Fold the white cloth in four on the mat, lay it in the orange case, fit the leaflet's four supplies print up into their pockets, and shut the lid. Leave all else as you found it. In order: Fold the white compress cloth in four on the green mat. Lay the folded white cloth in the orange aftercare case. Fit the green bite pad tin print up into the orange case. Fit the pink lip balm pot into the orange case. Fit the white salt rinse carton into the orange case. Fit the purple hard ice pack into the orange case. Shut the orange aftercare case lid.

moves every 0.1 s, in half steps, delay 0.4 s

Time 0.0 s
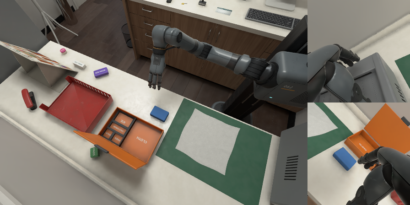C563 R501660366500600499472499404096t517487622i529606624m506607625r482607621e569667419 L641622244500600500527500596096t517513622i529394623m506393625r482393621e730607276

hold
R500496500 L500498500
R500490500e500490500 L500490500e500490500
R500482500e502482501 L500482500e500480500
R502472501e502472501 L502472501e500472500
R502464501e500466500 L502464501e500466500
R500456500e498458499 L500456500e499458502
R500450500e497454497 L500450500e497456503
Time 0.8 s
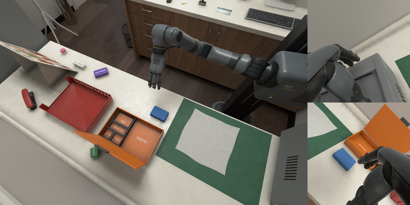C563 R500658366500600499472499404096t517487622i529606624m506607625r482607621e569666419 L641620244500600500527500596096t517513622i529394623m506393625r482393621e730606276

R500454500e499458498 L500454500e498458501
R500456500e498458499 L499456502e500460500
R500458500e500458500 L500458500e500460500
R502462501e502460501 L502462501e501460498
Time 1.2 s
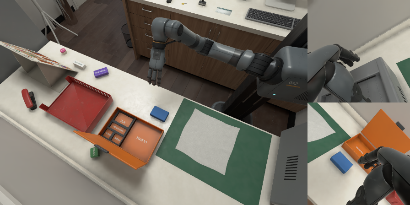C563 R501650366500600499472499404096t517487622i529606624m506607625r482607621e569658419 L641612244500600500527500596096t517513622i529394623m506393625r482393621e730599276

R502458501e500458500 L502458501e500458500
R500458500e500458500 L500458500e500458500
R500458500e500458500 L500458500e500458500
R500460500e500460500 L500460500e502458501
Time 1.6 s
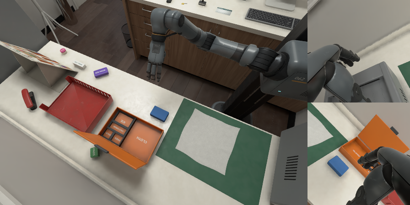C563 R501640366500600499472499404096t517487622i529606624m506607625r482607621e568649419 L641602244500600500527500596096t517513622i529394623m506393625r482393621e730590276

R501460498e500460500 L500462500e502460501
R500458500e500460500 L502460501e500460500
R500458500e500460500 L502458499e500460500
R502462501e502462501 L501460498e500460500
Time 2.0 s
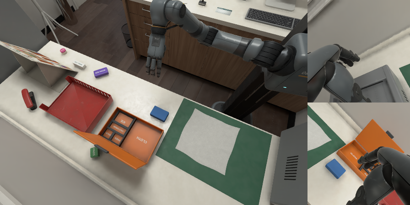C563 R501631366500600499472499404096t517487622i529606624m506607625r482607621e569640419 L641593244500600500527500596096t517513622i529394623m506393625r482393621e730581276

R502460501e500460500 L500460500e500460500
R500460500e500460500 L499460502e500460500
R500460500e500460500 L500460500e500460500
R500460500e500460500 L500460500e500460500
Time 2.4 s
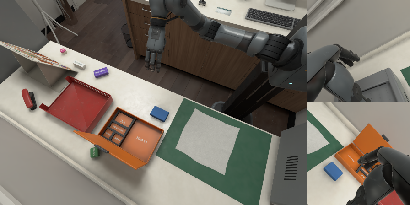C563 R501623366500600499472499404096t517487622i529606624m506607625r482607621e568631419 L641584244500600500527500596096t517513622i529394623m506393625r482393621e730572276

R500460500e500460500 L500460500e500460500
R500460500e500460500 L502460501e501460498
R500458500e500458500 L502458501e501458498
R502456501e500456500 L500458500e500456500
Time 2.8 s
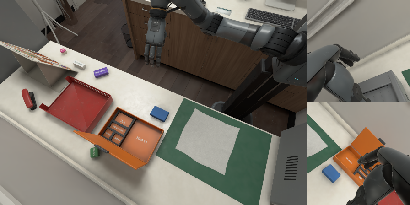C563 R501613366500600499472499404096t517487622i529606624m506607625r482607621e568620419 L641575244500600500527500596096t517513622i529394623m506393625r482393621e730561276

R502456501e502456501 L500458500e500456500
R500460500e501458502 L500460500e500458500
R500466500e501462502 L502464501e502462499
R500474500e503468503 L502472501e503466497
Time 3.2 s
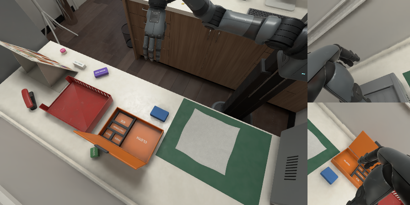C563 R500605366500600499472499404096t517487622i529606624m506607625r482607621e568614419 L641567244500600500527500596096t517513622i529394623m506393625r482393621e730555276

R500482500e502480501 L500482500e502476499
R500490500e500490500 L500492500
hold
hold
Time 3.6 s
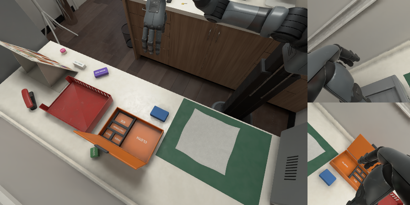C563 R501596366500600499472499404096t517487622i529606624m506607625r482607621e569603419 L641558244500600500527500596096t517513622i529394623m506393625r482393621e730544276

hold
hold
B500500501
B499500505
B498500512
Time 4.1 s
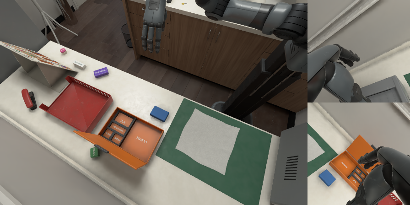C563 R500595366500600499472499404096t517487622i529606624m506607625r482607621e569602419 L641557244500600500527500596096t517513622i529394623m506393625r482393621e731542276

B497500521
R502498499 B497500528
R503498497 L505500497 B496500535
B494500541
B493500547
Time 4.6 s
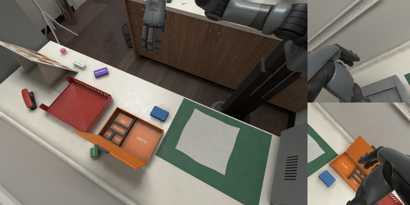C563 R500595364500600499473499404096t517487622i529606624m506607625r482607621e568602418 L643557244500600500526500597096t517513622i529394623m506393625r482393621e732542277

R502498501 B493500553
B492500558
R502500499 L502498501 B491499564
B490499568
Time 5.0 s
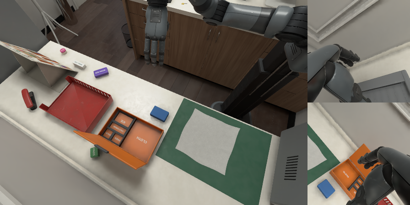C563 R503595348500600499483499401096t517487622i529606624m506607625r482607621e565602408 L656557242500600500516500599096t517513622i529394623m506393625r482393621e742542284

B490499572
R502498501 B490499575
B489499580
L502500501 B489499582
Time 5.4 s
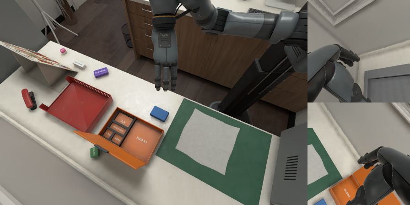C563 R510595321500600499500499400096t517487622i529606624m506607625r482607621e561602391 L679557243500600500499500600096t517513622i529394623m506393625r482393621e756542299

B488499583
B488499585
B488499586
B489499585
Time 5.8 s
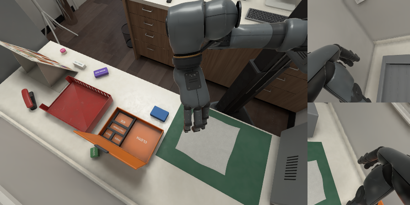C563 R526595288500600499522499403096t517487622i529606623m506607625r482607621e560602368 L709557251500600500477500597096t517513622i529394623m506393625r482393621e771542322

B488499585
B488499583
B489499581
B489499579
